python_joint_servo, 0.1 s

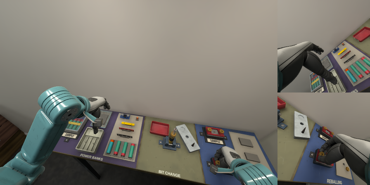R joints -12 33 -11 131 1 -78 47, 356 -296 841, 0 0 -100, 95 -32 0, 11, tips 15 34 124, 24 59 125, 6 61 125. L joints 21 28 -17 144 20 -113 35, 387 214 1002, -1 0 -100, -100 0 1, 96, tips 15 12 123, 21 -106 124, 4 -106 125. Torso joints 351. Base. Camera 135 14 1412, 72 13 -69, 18 -98 0
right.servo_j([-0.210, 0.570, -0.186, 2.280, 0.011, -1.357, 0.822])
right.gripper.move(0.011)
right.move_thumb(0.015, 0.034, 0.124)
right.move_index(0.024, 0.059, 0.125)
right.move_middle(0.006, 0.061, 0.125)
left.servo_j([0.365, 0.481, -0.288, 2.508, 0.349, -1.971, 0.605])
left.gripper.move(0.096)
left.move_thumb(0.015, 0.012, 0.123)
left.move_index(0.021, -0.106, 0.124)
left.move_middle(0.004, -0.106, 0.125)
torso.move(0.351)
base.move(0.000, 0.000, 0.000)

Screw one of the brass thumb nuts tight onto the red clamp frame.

right.servo_j([-0.200, 0.535, -0.191, 2.275, -0.034, -1.392, 0.851])
right.gripper.move(0.000)
right.move_thumb(0.017, 0.052, 0.117)
right.move_index(0.022, 0.052, 0.123)
right.move_middle(0.006, 0.051, 0.122)
left.servo_j([0.365, 0.481, -0.289, 2.507, 0.348, -1.971, 0.605])
